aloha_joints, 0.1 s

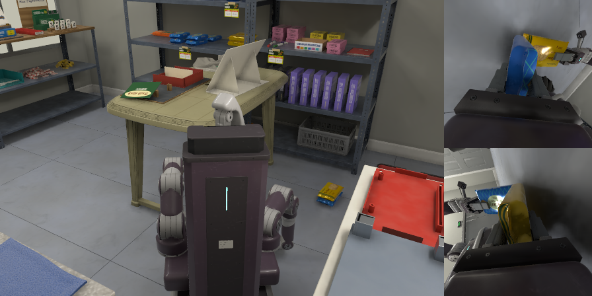R joints 34 82 39 56 -120 -77 -88, 348 -155 56, 7 97 -25, -1 -25 -97, 46. L joints 0 40 42 97 -95 -34 -90, 358 62 125, -4 -56 -83, -9 -82 56, 43. Torso joints 46. Base. Camera -1078 88 1370, 89 -8 -45, -8 -100 1
[-0.006, 0.694, 0.727, 1.696, -1.661, -0.596, -1.567, 0.46, 0.587, 1.428, 0.673, 0.979, -2.101, -1.345, -1.528, 0.49, 0.046, 0.000, 0.000, 0.000]

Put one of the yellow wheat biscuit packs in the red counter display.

[0.000, 0.689, 0.725, 1.701, -1.668, -0.599, -1.568, 0.35, 0.589, 1.418, 0.675, 0.987, -2.104, -1.352, -1.529, 0.39, 0.046, 0.000, 0.000, 0.000]
